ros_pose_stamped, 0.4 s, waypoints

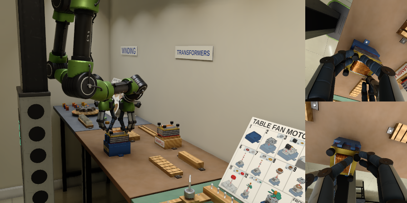R 303 -29 949, -4 -3 -100, 33 -94 2, 14, tips 0 -16 145, 12 15 146, -12 14 147. L 226 35 948, 1 -6 -100, 93 36 -1, 15, tips 0 18 145, 12 -14 146, -12 -15 147. Base. Camera -216 -1375 1340, 43 88 -17, 90 -44 2
right_pose: {position: {x: 0.3026, y: -0.0294, z: 0.9491}, orientation: {x: 0.986, y: 0.167, z: -0.022, w: 0.013}}
right_gripper: {position: 0.0136}
right_thumb: {thumb_x: 0.0000, thumb_y: -0.0163, thumb_z: 0.1447}
right_index: {index_x: 0.0115, index_y: 0.0148, index_z: 0.1462}
right_middle: {middle_x: -0.0115, middle_y: 0.0140, middle_z: 0.1465}
left_pose: {position: {x: 0.2257, y: 0.0348, z: 0.9475}, orientation: {x: 0.565, y: 0.824, z: -0.022, w: 0.020}}
left_gripper: {position: 0.0154}
left_thumb: {thumb_x: 0.0000, thumb_y: 0.0184, thumb_z: 0.1451}
left_index: {index_x: 0.0115, index_y: -0.0136, index_z: 0.1462}
left_middle: {middle_x: -0.0115, middle_y: -0.0146, middle_z: 0.1470}
base: {forward: 0.0000, left: 0.0000, turn_left: 0.000}

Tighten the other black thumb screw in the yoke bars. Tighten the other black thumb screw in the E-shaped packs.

right_pose: {position: {x: 0.3023, y: -0.0289, z: 0.9496}, orientation: {x: 0.886, y: 0.462, z: -0.023, w: 0.014}}
right_gripper: {position: 0.0080}
right_thumb: {thumb_x: 0.0000, thumb_y: -0.0120, thumb_z: 0.1455}
right_index: {index_x: 0.0115, index_y: 0.0139, index_z: 0.1461}
right_middle: {middle_x: -0.0115, middle_y: 0.0137, middle_z: 0.1465}
left_pose: {position: {x: 0.2247, y: 0.0349, z: 0.9484}, orientation: {x: 0.283, y: 0.959, z: -0.011, w: 0.025}}
left_gripper: {position: 0.0070}
left_thumb: {thumb_x: 0.0000, thumb_y: 0.0142, thumb_z: 0.1451}
left_index: {index_x: 0.0115, index_y: -0.0121, index_z: 0.1463}
left_middle: {middle_x: -0.0115, middle_y: -0.0118, middle_z: 0.1464}
base: {forward: 0.0005, left: -0.0006, turn_left: 0.000}
